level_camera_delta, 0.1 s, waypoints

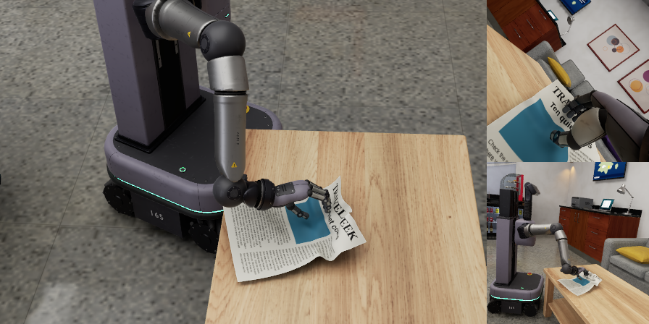R 93 1229 1213, 54 84 4, 83 -54 15, 35, tips 12 15 104, 18 63 105, 4 63 105, -11 64 103. Camera 1699, -3 67 74, 100 5 0

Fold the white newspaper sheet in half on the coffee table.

R499511498499500503499t500500500i500499500m500499500r500500500
